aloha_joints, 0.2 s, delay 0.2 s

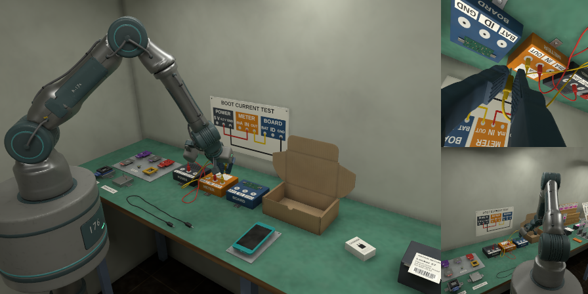R joints -18 44 110 83 32 -133, 550 307 1004, 13 60 -79, -97 24 2, 10. Torso joints 334. Base. Camera 710 -890 1606, -13 91 -39, 99 11 -6
[-0.317, 0.773, 1.921, 1.455, 0.556, -2.328, 0.11, 0.334, 0.000, 0.000, 0.000]

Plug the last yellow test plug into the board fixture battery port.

[-0.321, 0.943, 1.750, 1.509, 0.577, -2.348, 0.00, 0.334, 0.000, 0.000, 0.000]
